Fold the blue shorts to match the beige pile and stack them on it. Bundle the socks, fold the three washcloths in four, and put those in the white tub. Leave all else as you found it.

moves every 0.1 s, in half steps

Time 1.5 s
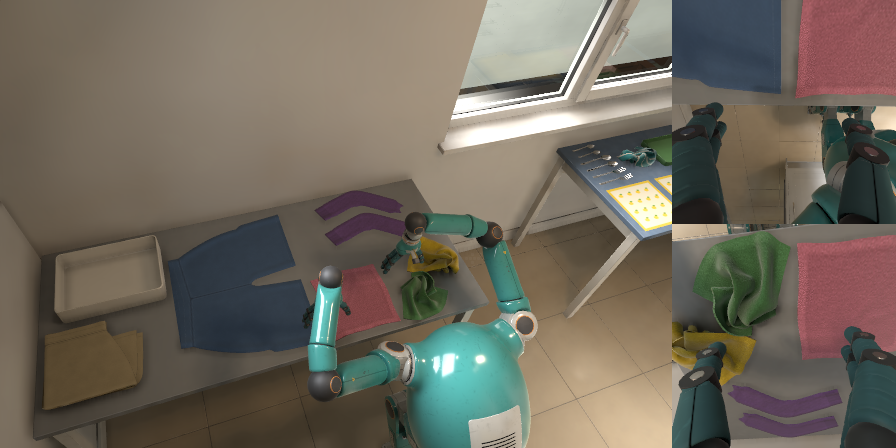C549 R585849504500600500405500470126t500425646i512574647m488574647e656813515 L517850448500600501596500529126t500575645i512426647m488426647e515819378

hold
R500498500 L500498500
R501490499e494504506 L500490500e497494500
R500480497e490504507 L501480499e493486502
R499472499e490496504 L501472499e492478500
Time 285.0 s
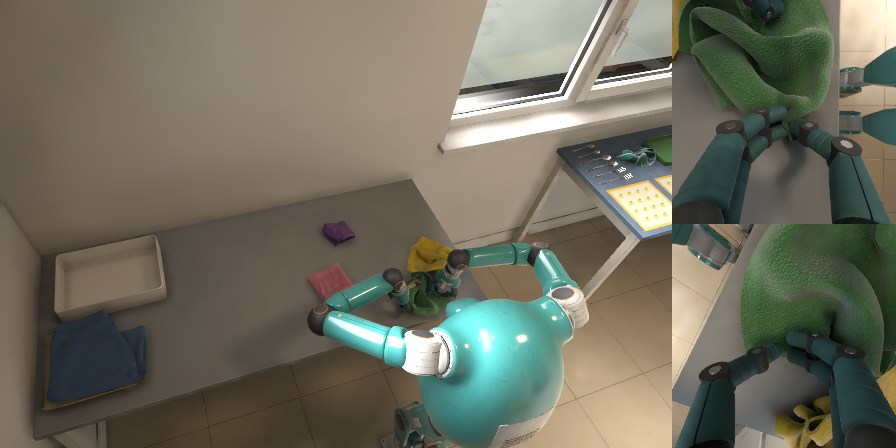C549 R627887500496600502414496551005t500489639i512511642m488511642e704827506 L593883485537591516531504405000t500513645i512495645m488498646e512824430

Rt500479507i500519505m500519505
hold
Rt500489502i500511502m500511502
Rt500492501i500508501m500508501
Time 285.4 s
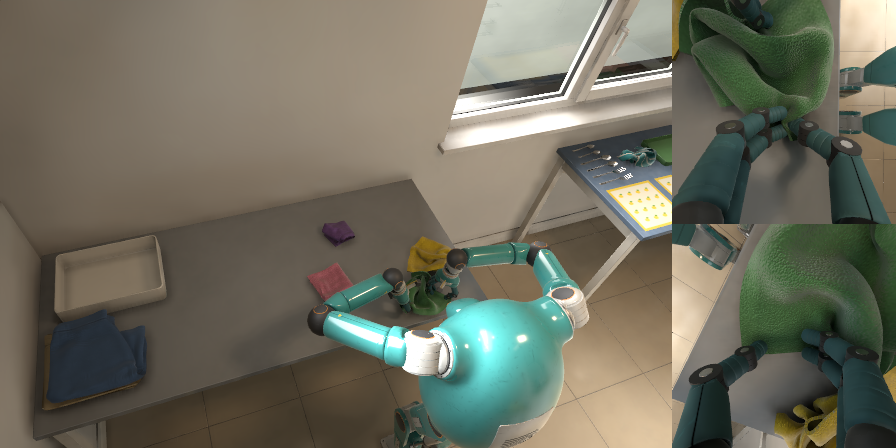C549 R627887500497600502414497551039t500472645i512528647m488529647e704827506 L593883485537591516531504405000t500513645i512495645m488498646e512824430

Rt500492501i500507500m500506500
Rt500492501i500506500m500505500
hold
Rt500494501i500504501
hold
R500500500t500499501i500501501m500501500
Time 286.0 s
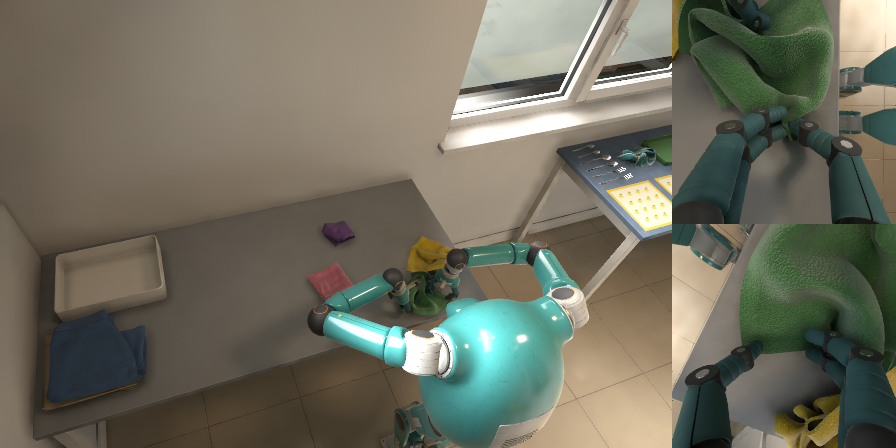C549 R627887500497600502414497551047t500468645i512531646m488532647e704827506 L593883485537591516531504405000t500513645i512495645m488498646e512824430

R501496498t500504499i500497499m500496499
R501492498t500508498i500494499m500493499
R501490496
R502492492t500497501i500502501m500501501
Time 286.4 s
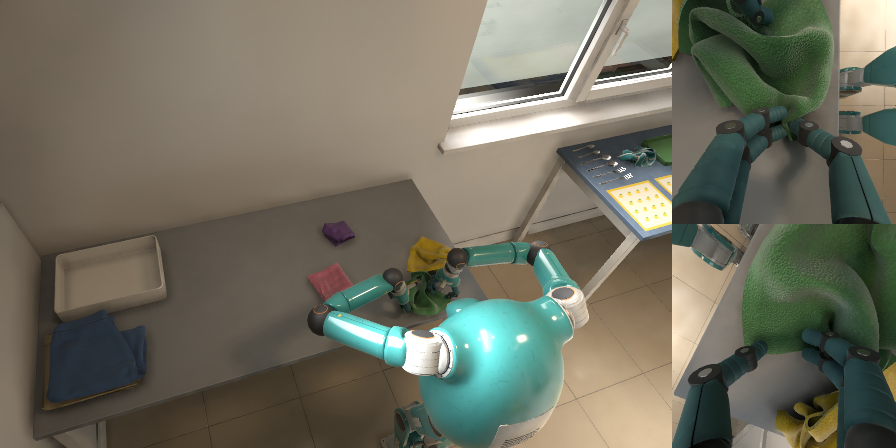C549 R627886500497600502414497551037t500473644i512528646m488528646e704827506 L593883485537591516531504405000t500513645i512495645m488498646e512824430

R505496491m500504501
R506500489
R506502489
R506504489
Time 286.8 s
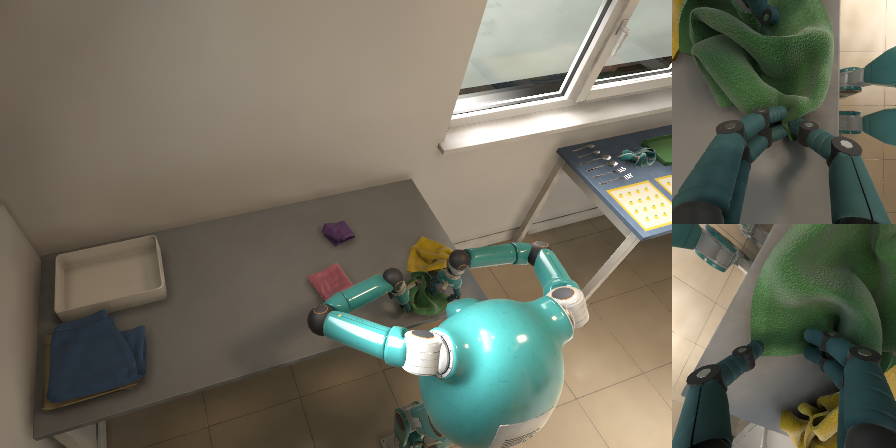C549 R628885497497600502414496551044t500469646i512530647m488530647e705827506 L593883485537591516531504405000t500513645i512495645m488498646e512824430

R504508493
R501510496
R500510500
R500508500
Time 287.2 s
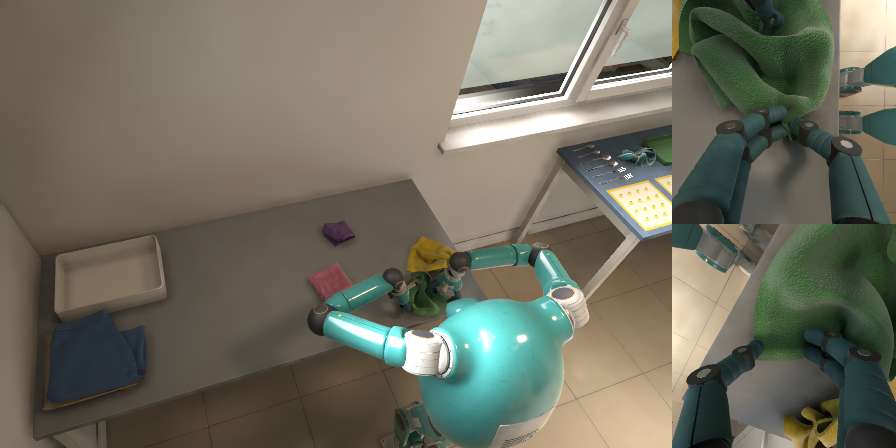C549 R629887496497600502414497551044t500469646i512530647m488530647e705828506 L593883485537591516531504405000t500513645i512495645m488498646e512824430

hold
hold
R499504502t500505500i500494500m500495500
R497504501
R497504503t500505500m500495500
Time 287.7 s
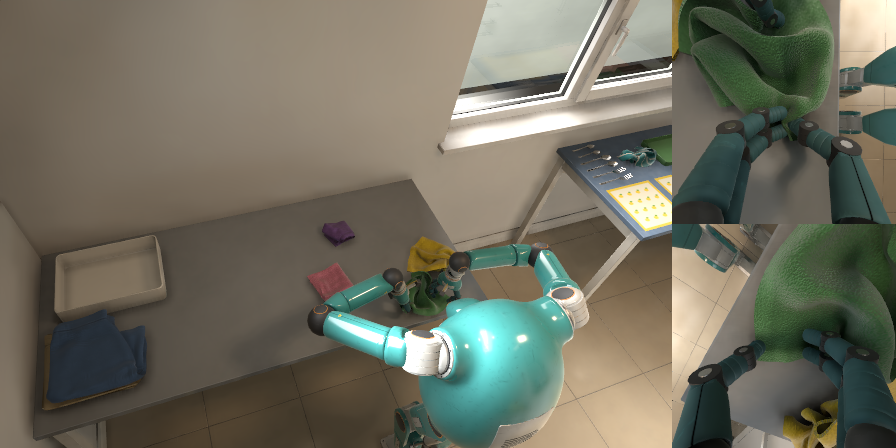C549 R629887496497600502414497551039t500471646i512527647m488528647e705828505 L593883485537591516531504405000t500513645i512495645m488498646e512824430

R497504503t500505500i500494500m500495500
R497504503t500505500i500494500m500495500
R497504503t500505500i500494500m500495500
R497504501t500505500i500494500m500495500
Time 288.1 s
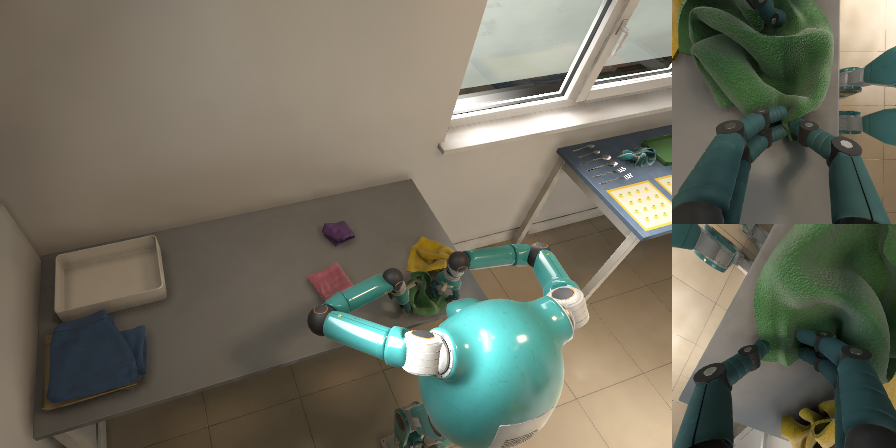C549 R628887497497600502414497551029t500476646i512522647m488523647e704828506 L593883485537591516531504405000t500513645i512495645m488498646e512824430

R497504501t500505500i500494500m500495500
R497504501t500505500i500494500m500495500
R497504503t500505500i500494500m500495500
R497504503t500505500i500494500m500495500
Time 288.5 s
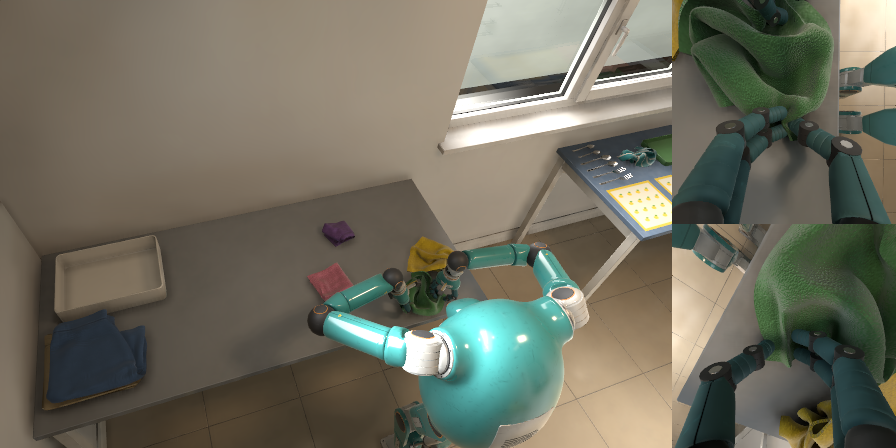C549 R627887497497600502414497551019t500481646i512516647m488518647e704828506 L593883485537591516531504405000t500513645i512495645m488498646e512824430

R497504501t500505500i500494500m500495500
R497504501t500505500i500494500m500495500
R497504503t500506500i500494500m500494500
R497504503t500506500i500493500m500494500
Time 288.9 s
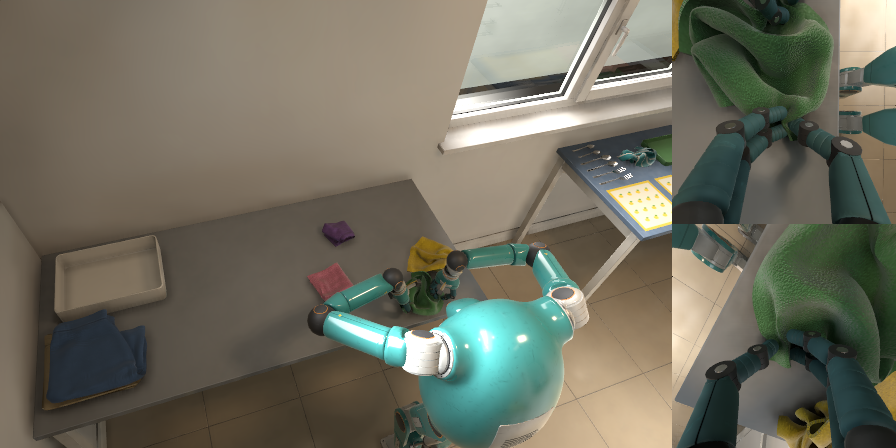C549 R627887498497600502414496551009t500486646i512510647m488513647e703828506 L593883485537591516531504405000t500513645i512495645m488498646e512824430

R497504501t500506499i500493499m500494499
R497506501t500507499i500493499m500494499
R497506501t500507499i500493499m500494500
Rt500502499i500498499
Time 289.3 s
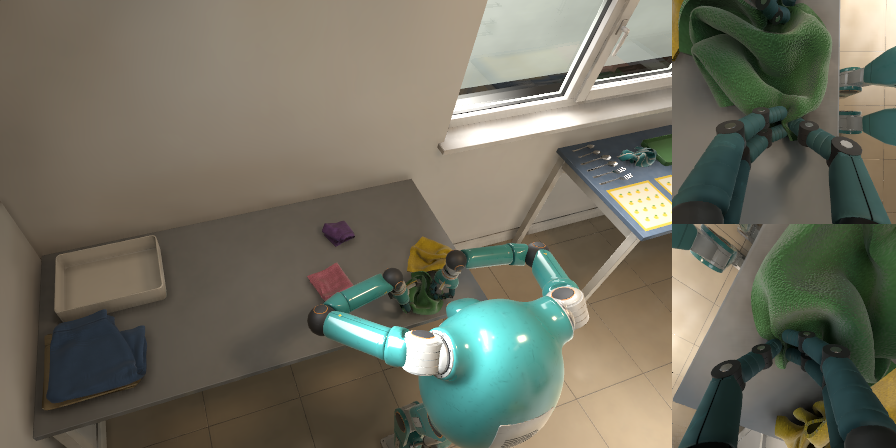C549 R626887498497600502414496551001t500489647i512506648m488508648e702828506 L593883485537591516531504405000t500513645i512495645m488498646e512824430

Rm500493500
Rt500504498i500496498m500497498
Rt500516494i500488495m500490495
R502506501t500526486i500480490m500482490
Rt500533480i500474486m500475486
hold
Ri500475486
hold
Rt500530481
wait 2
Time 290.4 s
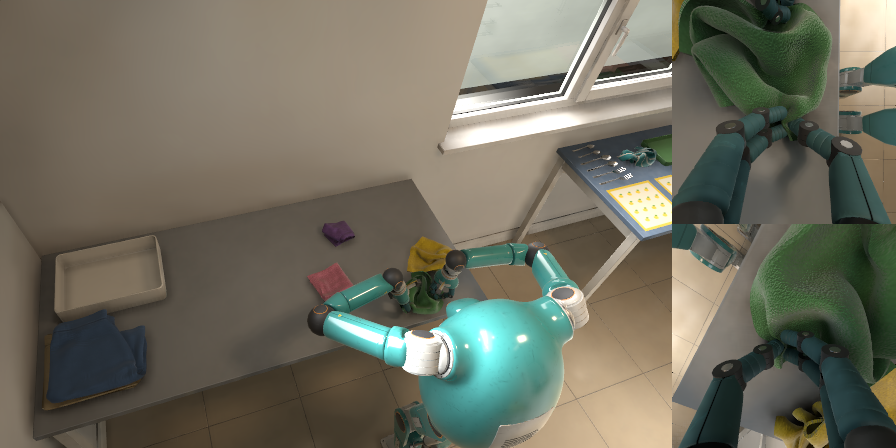C549 R626887498497600502414496551000t500491646i512505647m488506647e702828506 L593883485537591516531504405000t500513645i512495645m488498646e512824430

R502500501499504502500 L498496499
R504494501497508501500 L498494499497498503500
R506488500497512503500 L496490501498498506500
R508484501494516504500m500477487 L494488500498498508500
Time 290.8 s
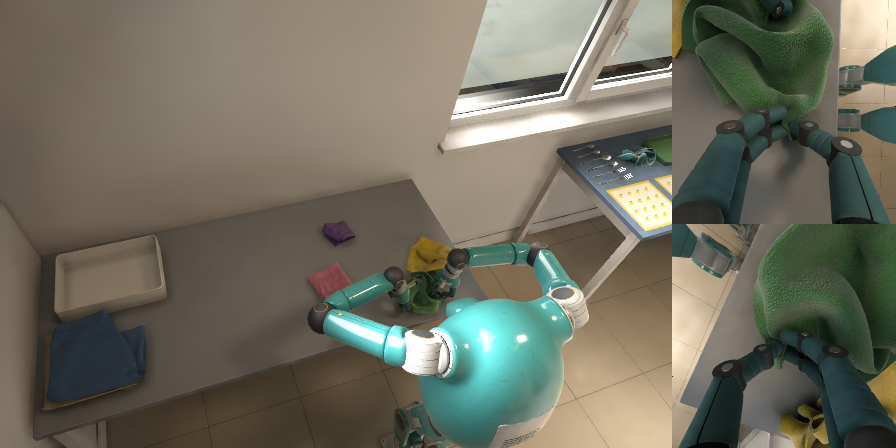C549 R626885498496600501417496555000t500491646i512504647m488505647e704828506 L592882485535592515531503405000t500513645i512495645m488498646e512823431

R508480502494520504500 L492484498498498508500
R508478502494520504500 L494484498498498508500
R508476501494520506500 L492484499497498510500
R508476501494520506500 L492484499497498510500
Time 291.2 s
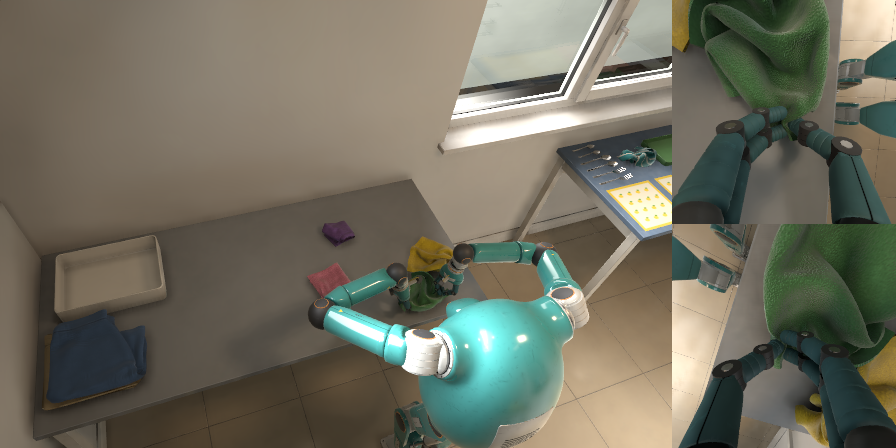C549 R628880499491600497427495569000t500491646i512504647m488505647e708827505 L590878485528595514533504406000t500513645i512495645m488498646e513820433

R508478502494520504500 L494486498498498508500
R508482502494518504500 L494488498496498507500
R506486502495514503500 L494490498496498505500
R504488501497510503500 L496492501499500504500
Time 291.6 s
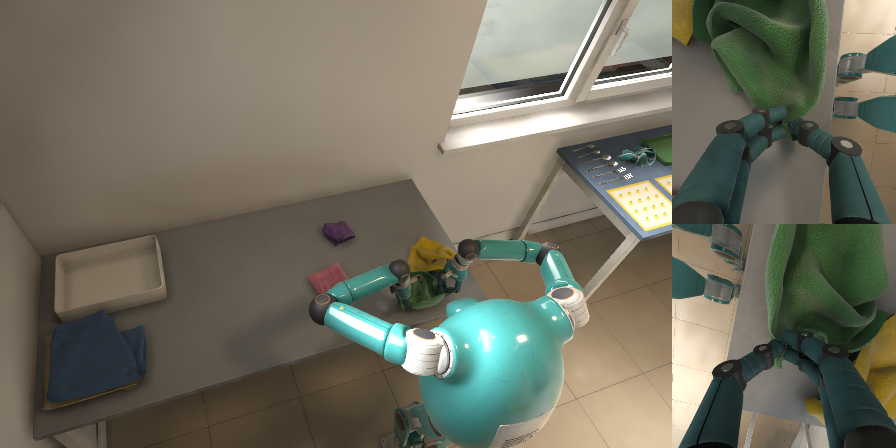C549 R630876499487599494436496577000t500491646i512504647m488505647e712826505 L589875484524596512534503406000t500513645i512495645m488498646e513817435

R502494501 L498496499499500502500
hold
L500500500
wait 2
R501490503501504498500 L499492504499500502500
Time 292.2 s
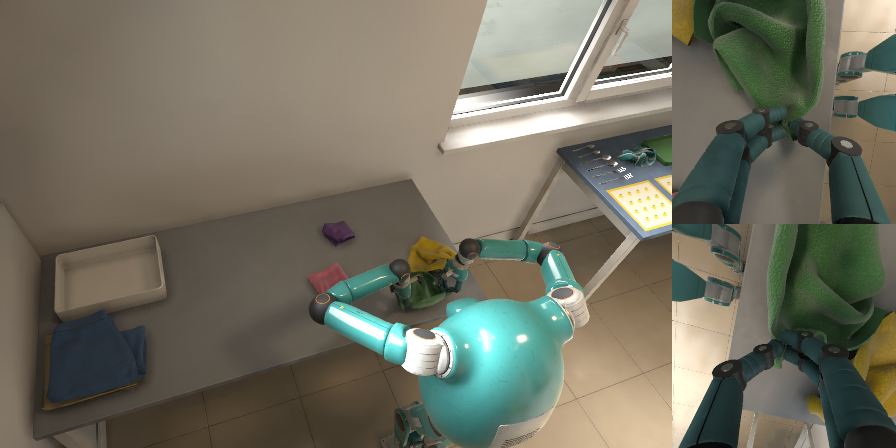C549 R630876499487599494437496578000t500491646i512504647m488505647e713826505 L589875484524596512534503406000t500513645i512495645m488498646e513817435

R502480507503508499500 L496482505500500506500
R503470511503512499500 L495472509499498508500
R506464515503514497500 L494466511499498508500
R503456516505516497500e496470513 L492458512499500510500
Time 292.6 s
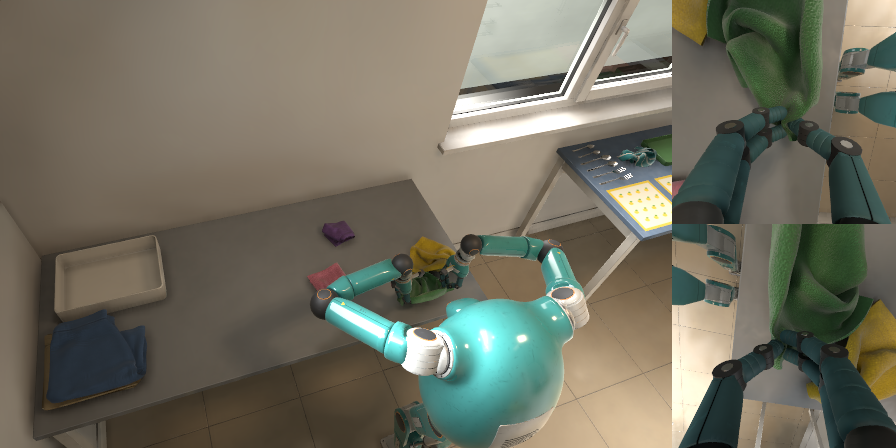C549 R631870501488599497443495582000t500491646i512504647m488505647e712823506 L588869486519598512534505406000t500513645i512495645m488498646e514813438

R501452517505518497500 L488454511498500512500
R499450516505520497500 L488450511498498514500
R497448516506520496500 L487450513498498514500
R496450513506516496500 L487450513498500512500
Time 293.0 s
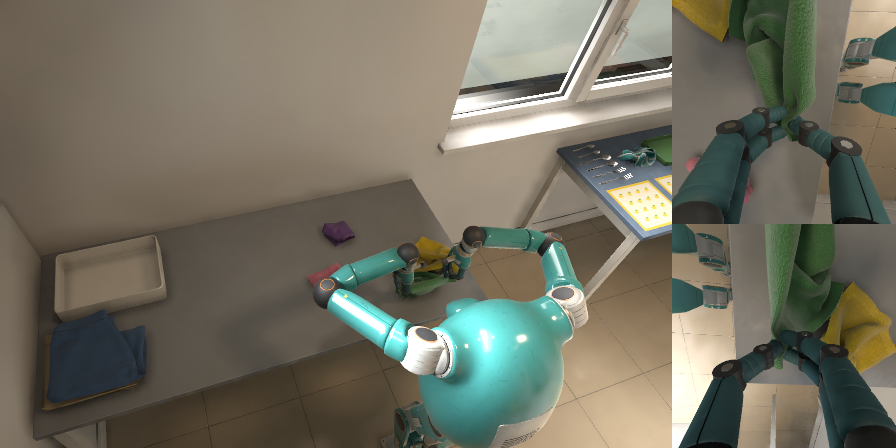C549 R631859505490599503455493589000t500491646i512504647m488505647e710816509 L585859489509599511534507406000t500512645i512495645m488498646e516805444

R492450512505512497500 L486450510501500511500
R490450511505510497500e483454513 L484450510501500509500
R488450511508508496500e483438513 L482450509502500507500
R486450510508508496500e481434513 L482450509502500507500
